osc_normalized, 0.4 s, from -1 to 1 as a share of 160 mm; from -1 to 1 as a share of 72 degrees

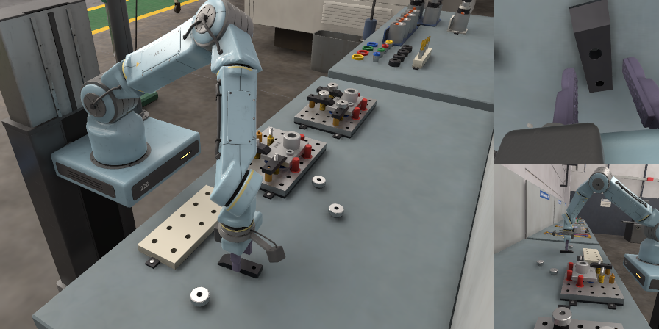R 559 -179 33, 0 0 -100, -9 100 0, 42. Base. Camera 871 -672 667, -42 72 -56, 86 51 0

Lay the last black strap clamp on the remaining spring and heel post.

[-0.003, 0.027, -0.081, 0.004, -0.006, -0.001, -0.16, 0.000, 0.000, 0.000]
